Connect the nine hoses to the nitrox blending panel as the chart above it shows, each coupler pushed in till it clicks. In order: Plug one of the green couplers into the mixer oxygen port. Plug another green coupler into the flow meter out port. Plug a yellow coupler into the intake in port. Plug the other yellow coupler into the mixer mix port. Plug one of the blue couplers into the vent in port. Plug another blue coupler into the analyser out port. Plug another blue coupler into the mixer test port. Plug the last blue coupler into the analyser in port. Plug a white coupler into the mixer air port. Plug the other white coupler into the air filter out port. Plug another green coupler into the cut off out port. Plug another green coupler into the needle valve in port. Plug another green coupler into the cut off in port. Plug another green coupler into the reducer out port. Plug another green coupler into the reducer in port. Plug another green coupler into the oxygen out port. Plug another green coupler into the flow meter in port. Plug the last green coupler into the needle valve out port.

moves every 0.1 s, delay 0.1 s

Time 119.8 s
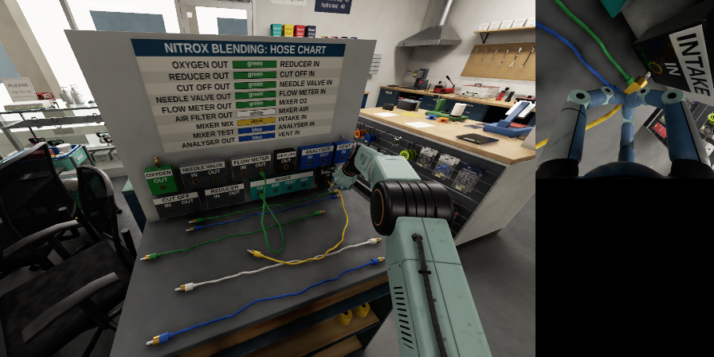C532 R577629437492587548578475557001t500493634i506504628m494509635e563562322 E483532

R499499505
R499499505
R498500506
R498501506
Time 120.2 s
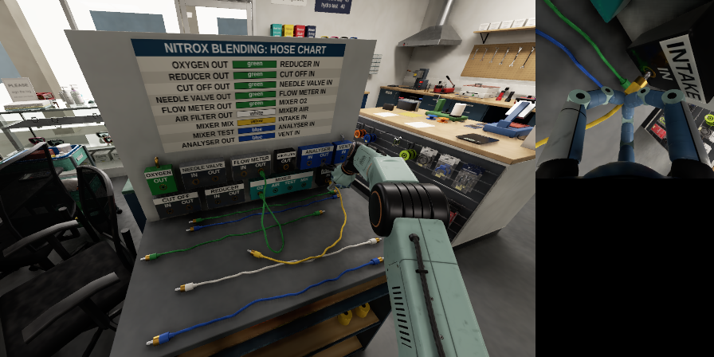C532 R576628439492587549578475558001t500493634i506504628m494509635e564564323 E483532

R498500506
R498500506t500517486i489493491m519484480
R498501507t500519485i487492489m521482477
R498501507t500520483i485491486m523481474
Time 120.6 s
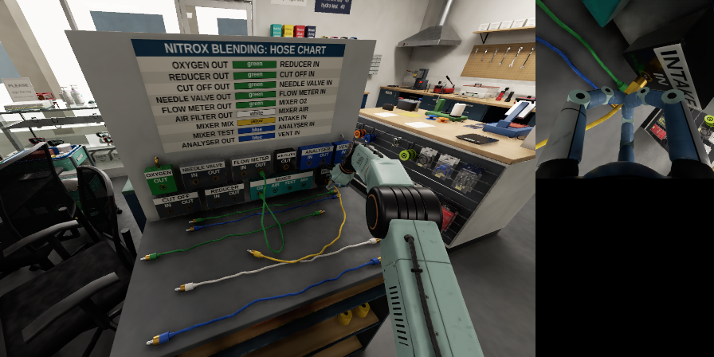C532 R575628441492587549578475558001t500493634i506504628m493509635e564567325 E483532

R498500507t500521482i485490486m524481473
R497500509
R496501510
R496501510
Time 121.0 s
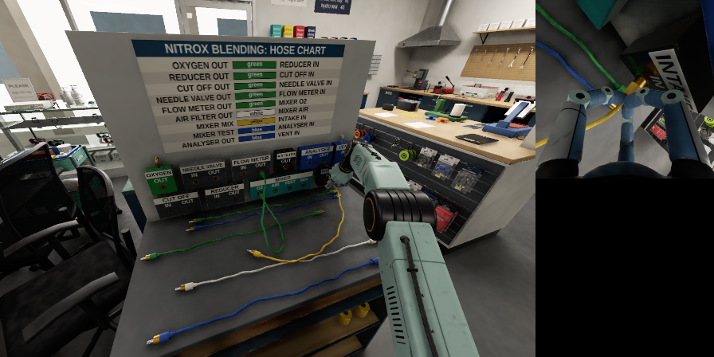C532 R575628443492587549578475558001t500493634i505504628m493509635e564570327 E483532

hold
R498501508
hold
hold
